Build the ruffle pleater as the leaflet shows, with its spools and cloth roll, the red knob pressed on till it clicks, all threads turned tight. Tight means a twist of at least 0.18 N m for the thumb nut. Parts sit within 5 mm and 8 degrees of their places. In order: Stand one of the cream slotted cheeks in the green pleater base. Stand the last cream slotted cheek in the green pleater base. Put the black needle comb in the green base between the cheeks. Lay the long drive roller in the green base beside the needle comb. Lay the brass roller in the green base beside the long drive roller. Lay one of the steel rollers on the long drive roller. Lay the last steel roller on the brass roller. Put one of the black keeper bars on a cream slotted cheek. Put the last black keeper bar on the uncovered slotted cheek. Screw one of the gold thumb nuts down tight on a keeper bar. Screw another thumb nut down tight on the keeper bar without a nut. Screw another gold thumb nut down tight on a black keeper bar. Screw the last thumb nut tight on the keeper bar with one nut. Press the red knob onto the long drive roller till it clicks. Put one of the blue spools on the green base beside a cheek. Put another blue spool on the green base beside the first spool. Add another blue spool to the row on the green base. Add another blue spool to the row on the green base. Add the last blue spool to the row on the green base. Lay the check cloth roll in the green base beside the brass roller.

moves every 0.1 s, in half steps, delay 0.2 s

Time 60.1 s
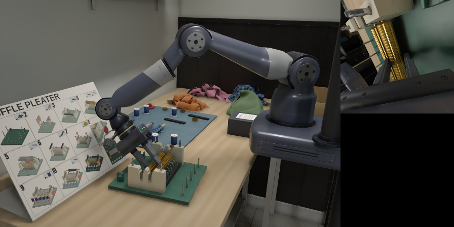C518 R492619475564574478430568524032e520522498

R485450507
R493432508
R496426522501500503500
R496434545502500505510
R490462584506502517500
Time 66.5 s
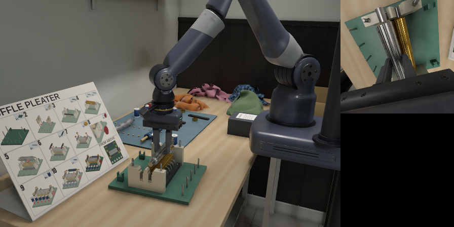C518 R497606474501600500406501533025e547479490

hold
R500498500
R500502500
R500504500
R502504501
R502504501
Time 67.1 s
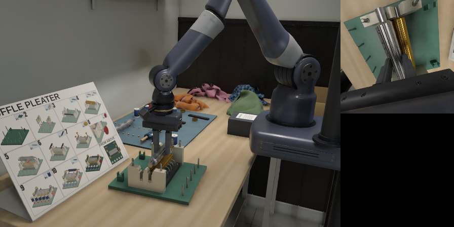C518 R497607473501600500406501533025e546480490

R502506501
R502514501
R502520501
R502514501
R501504503
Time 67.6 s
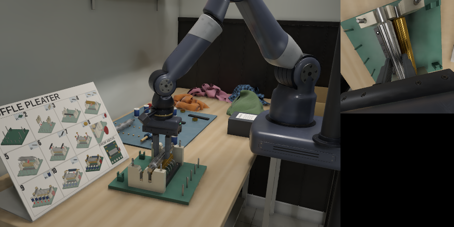C518 R497611473501600500406501533025e544483489

R501498503
hold
hold
R502500501500500500511
hold
hold
